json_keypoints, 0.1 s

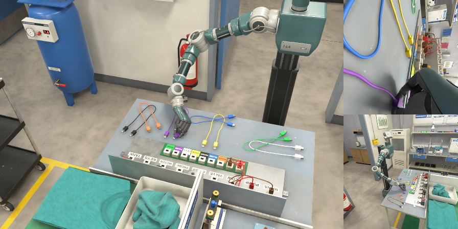R 507 -457 814, 64 -22 -73, 34 94 1, 6, tips 15 30 125, 16 59 126, 7 44 66, -10 42 59, -21 41 53. Base. Camera 1566 -58 2003, -68 -27 -68, -33 94 -5
{"arm": {"points": [430.1, -430.7, 901.6, 502.8, -469.6, 813.4, 511.6, -445.0, 813.7], "thumb": [14.5, 30.3, 125.1], "index": [15.6, 58.9, 125.8], "middle": [6.7, 43.9, 66.1], "ring": [-10.3, 41.7, 58.7], "little": [-21.4, 40.6, 53.1]}, "base": [0.0, 0.0, 0.000]}

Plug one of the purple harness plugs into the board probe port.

{"arm": {"points": [418.6, -427.3, 887.3, 503.1, -467.0, 811.3, 509.8, -448.1, 811.5], "thumb": [16.5, 39.1, 123.2], "index": [16.2, 52.5, 123.9], "middle": [6.6, 43.9, 65.8], "ring": [-10.4, 41.8, 58.4], "little": [-21.7, 41.3, 52.6]}, "base": [0.0, 0.1, 0.000]}
